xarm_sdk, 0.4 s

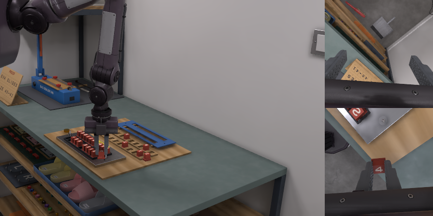R 35 -453 88, 1 -1 -100, 23 -97 1, 19. L 442 320 364, 0 0 -100, 0 100 0, 110. Base. Camera -1256 -801 683, 95 10 -31, 13 -99 5
right.set_servo_cartesian([35.1, -453.4, 87.7, 179.5, -0.3, 13.2])
right.set_gripper_position(145)
left.set_servo_cartesian([441.6, 319.7, 364.5, 179.9, 0.0, 180.0])
left.set_gripper_position(850)
base.move(0.0, 0.0, 0.0)

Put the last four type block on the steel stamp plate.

right.set_servo_cartesian([100.2, -396.7, 93.5, 180.0, -0.3, -32.2])
right.set_gripper_position(0)
left.set_servo_cartesian([442.7, 319.7, 364.0, 179.9, 0.0, 179.9])
base.move(-0.1, 0.1, 0.0)
